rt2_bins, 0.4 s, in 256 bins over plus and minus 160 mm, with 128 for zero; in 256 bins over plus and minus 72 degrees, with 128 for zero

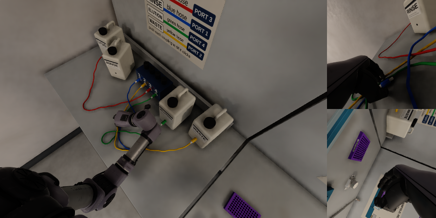R 238 -369 1029, 42 -85 -33, 88 47 -9, 24, tips 15 27 124, 22 66 125, 5 66 125, -11 40 66, -27 38 59. L 351 406 871, -4 26 -96, 33 -91 -26, 23, tips 15 -28 124, 22 -66 125, 5 -66 125, -11 -40 66, -27 -38 59. Base. Head 36 62. Camera 212 38 1621, 38 28 -88, 59 -81 0

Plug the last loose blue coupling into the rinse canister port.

0 128 128 128 128 128 128 192 128 128 128 128 128 128 128 128 128 128 128 128 128 128 128 128 119 126 116 116 120 193 128 128 128 128 128 128 128 128 128 128 128 128 128 128 128 128 128 128 128 128
